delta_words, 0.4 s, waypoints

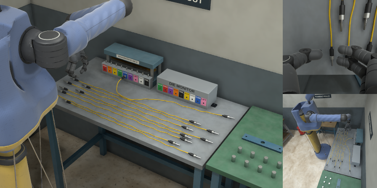R -395 1364 2319, 0 100 -1, -61 -1 -80, 32, tips 0 -28 159, 15 27 160, -15 26 160. Base. Camera 1414, 0 55 84, 100 0 0

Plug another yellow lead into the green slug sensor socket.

R left 14 down 25 away 1 ccw 5 close 1t500499500i500501500m500501500 B500500500
